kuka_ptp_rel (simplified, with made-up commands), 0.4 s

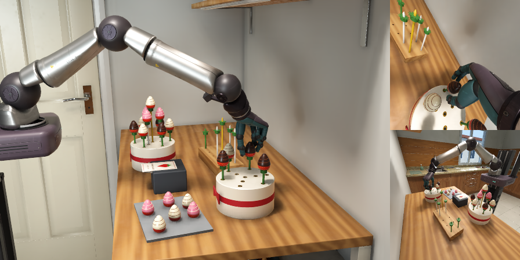R joints 21 62 -8 53 49 51 -81, 722 -193 160, 0 0 -100, 87 50 0, 45, tips 15 17 124, 24 76 125, 6 77 125, -10 41 59, -22 41 53. Torso joints 780. Base. Camera 289 -1302 550, 22 94 -26, 97 -24 -3

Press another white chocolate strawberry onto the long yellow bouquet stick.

PTP_REL {A1 -0.09, A2 -1.24, A3 -0.27, A4 0.30, A5 -0.38, A6 0.78, A7 0.70}
GRIP(45.3)
SET_thumb({thumb_x -0.1, thumb_y 1.1, thumb_z 0.0})
SET_middle({middle_x 0.1, middle_y -1.0, middle_z 0.0})
SET_ring({ring_x 0.1, ring_y -1.4, ring_z 4.9})
SET_little({little_x 0.6, little_y -1.5, little_z 4.9})
